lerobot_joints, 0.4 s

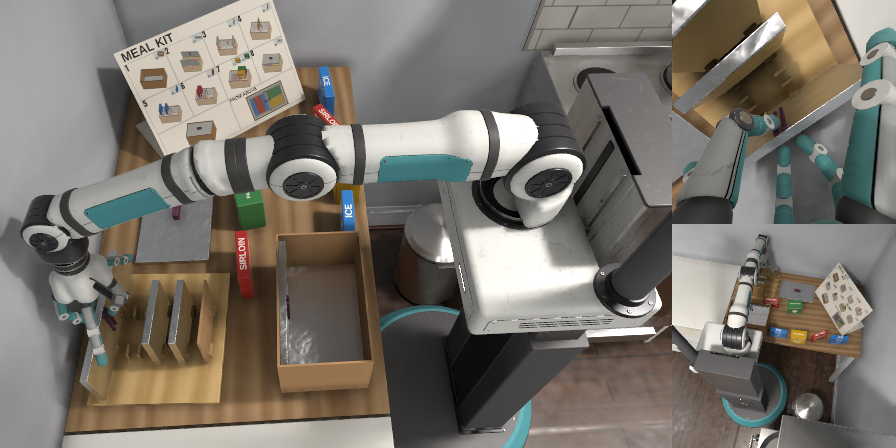R joints -2 81 31 7 67 2, 807 61 129, 0 11 -99, 100 -3 0, 32, tips 0 -23 146, 113 -36 130, 14 20 146, -14 19 147, -111 -36 131. Torso joints 892. Base. Camera 421 544 1112, -6 -56 -83, -100 6 3
{"j1.pos": -2.5, "j2.pos": 80.7, "j3.pos": 31.5, "j4.pos": 6.8, "j5.pos": 67.5, "j6.pos": 1.7, "grip.pos": 20, "thumb_x.pos": 0.0, "thumb_y.pos": -23.2, "thumb_z.pos": 146.4, "index_x.pos": 112.5, "index_y.pos": -36.3, "index_z.pos": 129.5, "middle_x.pos": 14.3, "middle_y.pos": 19.9, "middle_z.pos": 146.5, "ring_x.pos": -14.2, "ring_y.pos": 19.5, "ring_z.pos": 146.6, "little_x.pos": -111.1, "little_y.pos": -35.9, "little_z.pos": 130.9, "t1.pos": 891.7, "forward.pos": 0.0, "left.pos": 0.0, "turn_left.pos": 0.0}

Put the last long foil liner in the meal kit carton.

{"j1.pos": -2.5, "j2.pos": 81.5, "j3.pos": 30.8, "j4.pos": 6.8, "j5.pos": 67.2, "j6.pos": 1.6, "grip.pos": 11, "thumb_x.pos": 0.0, "thumb_y.pos": -16.2, "thumb_z.pos": 146.4, "index_x.pos": 112.8, "index_y.pos": -36.2, "index_z.pos": 129.4, "middle_x.pos": 9.6, "middle_y.pos": 13.6, "middle_z.pos": 146.6, "ring_x.pos": -9.5, "ring_y.pos": 13.1, "ring_z.pos": 146.7, "little_x.pos": -113.1, "little_y.pos": -36.4, "little_z.pos": 128.9, "t1.pos": 891.7, "forward.pos": -0.1, "left.pos": 0.1, "turn_left.pos": 0.0}
